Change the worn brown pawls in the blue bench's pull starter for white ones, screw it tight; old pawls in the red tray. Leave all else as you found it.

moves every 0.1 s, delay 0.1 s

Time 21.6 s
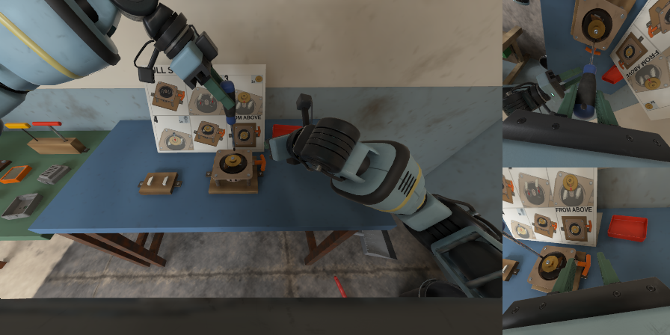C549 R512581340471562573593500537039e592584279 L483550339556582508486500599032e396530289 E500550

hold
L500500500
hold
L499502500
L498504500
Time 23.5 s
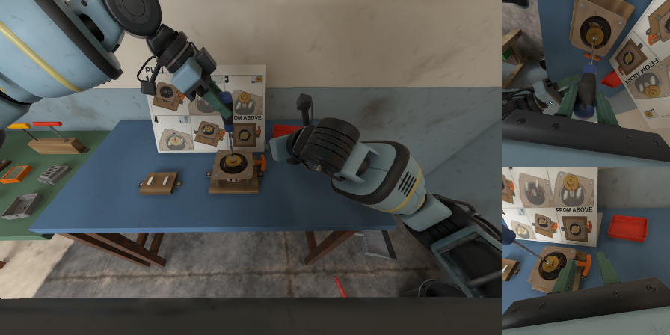C549 R512581340471562573593500537039e592584279 L481555339555583508486500599033e394533288 E500550

L500503499
L500504499
L500504500
L500503500
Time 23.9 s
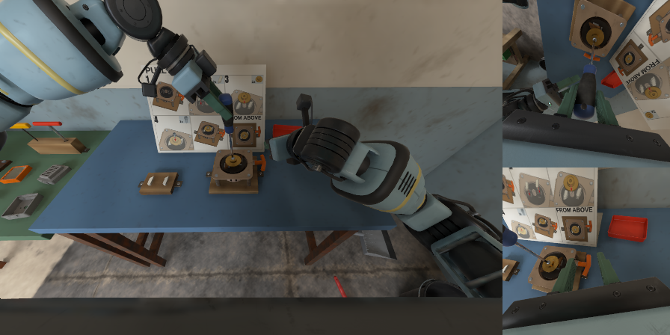C549 R512581340471562573593500537039e592584279 L481556339556583508486500599033e394533288 E500550

L499502500
hold
L500502500
hold
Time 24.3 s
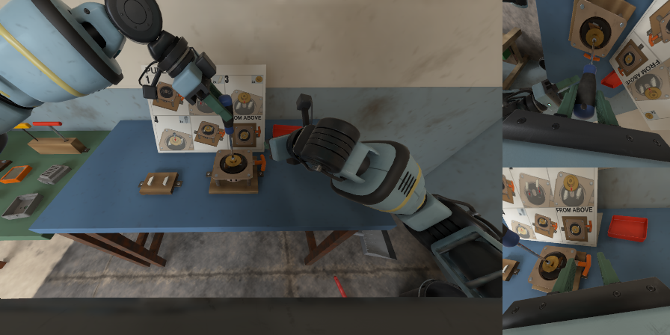C549 R512581340471562573593500537039e592584279 L481557339556582508486500599033e394534288 E500550

hold
L500502500499500503500
L499502500499500505500
L499503499498500510500
L498503499498500514500
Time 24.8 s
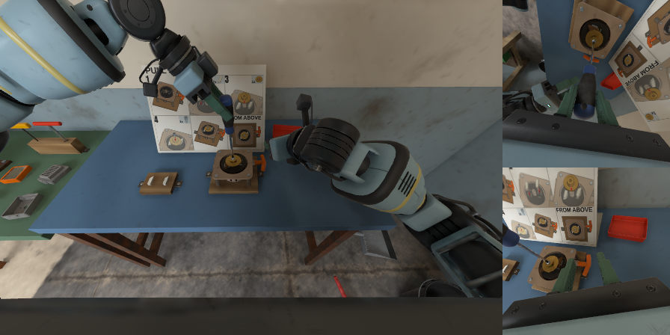C549 R512581340471562573593500537039e592584279 L481557339553585508486500599033e395533288 E500550

L498504499497500518508
L498504499496500520500
L498504499496500521500
L497504499496500521500e531480505
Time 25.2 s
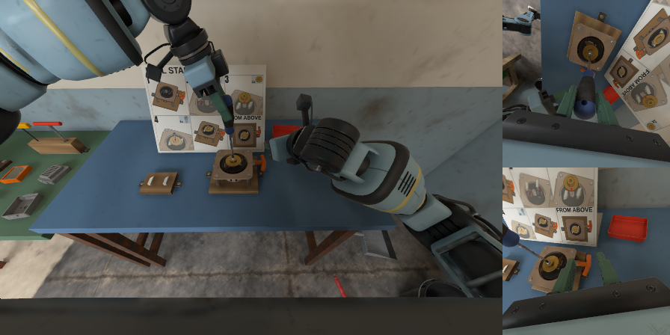C549 R512581340471562573593500537039e592584279 L480557339529595505486499599034e404526291 E500550

L497504499497500519500
L498504499497500516500
L499504500498500512500
L499504500498500508500
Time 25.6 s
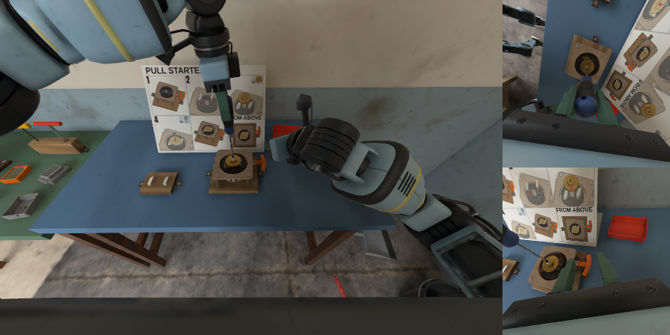C549 R512581340471562573593500537039e592584279 L479557339505600501485499599034e415519293 E500550

hold
hold
L499504500499486501490
L500504500499470501500
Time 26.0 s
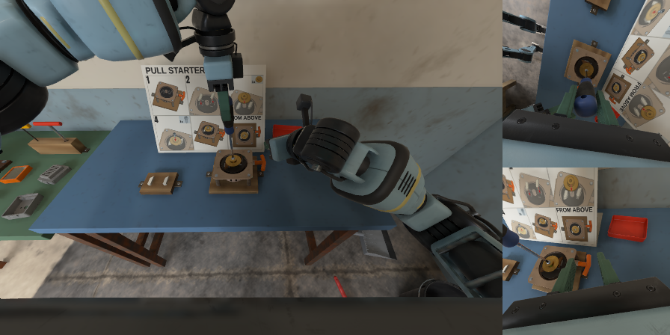C549 R512581340471562573593500537039e592584279 L479557339501600501483499599033e419518294 E500550

L500503501499457501500e501495498
L500503501499448500500
L500503501499444500500
L499503501499443501500e501494498
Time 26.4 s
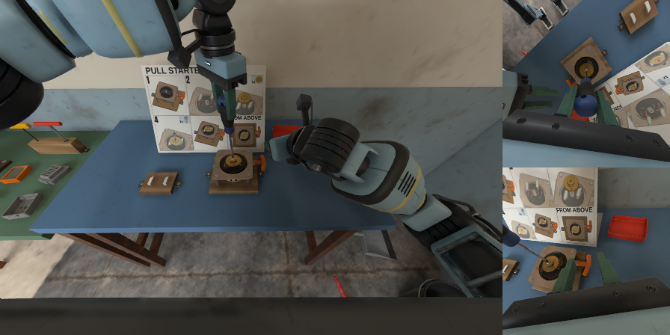C549 R512581340471562573593500537039e592584279 L479557339501600500426501567033e419517293 E500550

L499503501500442501500
L499502501500442501500
L499502501500442501500e502493498
L498502501499443501500
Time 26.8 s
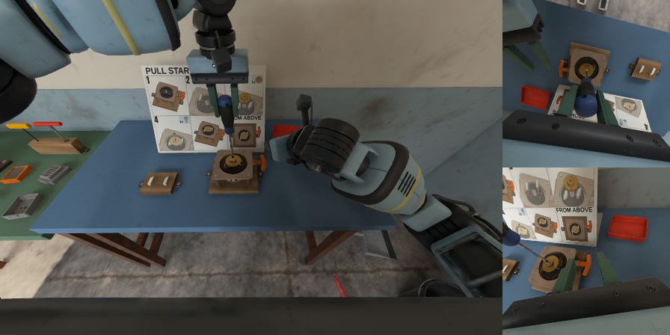C549 R512581340471562573593500537039e592584279 L480557339501600500401501489033e419515293 E500550

L498502501499444502500e502491496
L498502501499444502500
L498502500499443502500
L497502500499444502500e503491497
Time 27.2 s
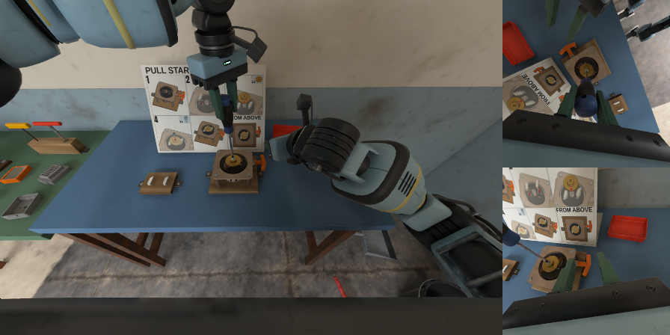C549 R512581340471562573593500537039e592584279 L480557339502600500442501419033e420511291 E500550

L497502500499449502500
L498502500499457502500
L498502500499468502500
L498502500499480502500
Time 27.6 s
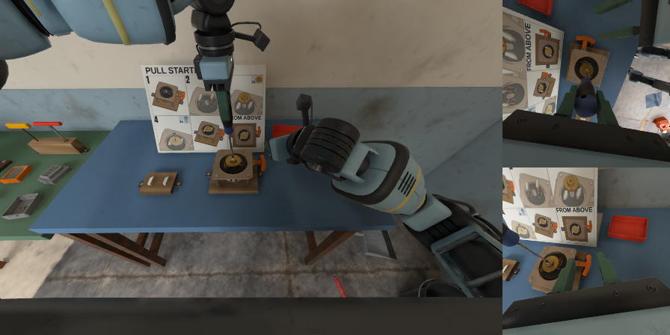C549 R512581340471562573593500537039e592584279 L479557339502600501507500400033e420508290 E500550

L498502499499491502500
L498502499499497502500
hold
hold
L498501500
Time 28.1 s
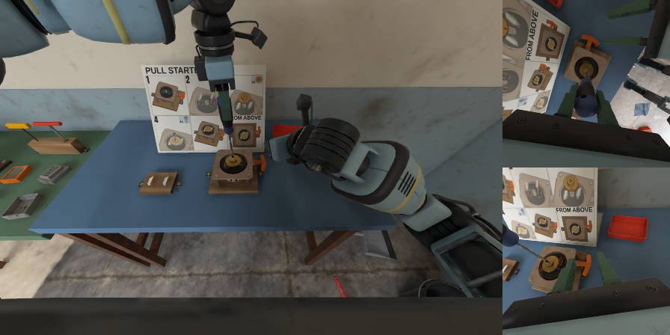C549 R512581340471562573593500537039e592584279 L479557339502600501519500402033e420508290 E500550

L499499499e505496499
L500496499499503502500
L500494499499508502500
L500495499500525501500
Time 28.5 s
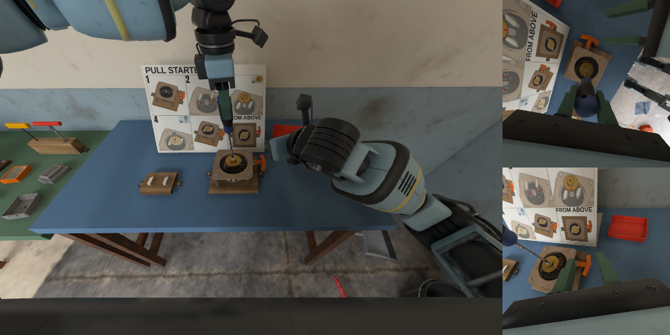C549 R513581340471562573593500537039e592584279 L479556339500600500516500401033e421507289 E500550

L501498499500542500500
L500499499500551500500e498506502
L500500499500554500500
L500499499500556500500
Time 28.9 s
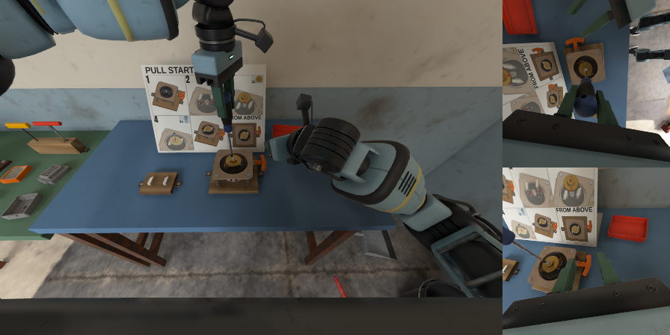C549 R513580340471562573593500537039e592584279 L480555338500600500456500410033e421508290 E500550

L500500500500556500500e499506502
L500500500500555500500
L500500500500555500500
L500500500500556500500e499506502
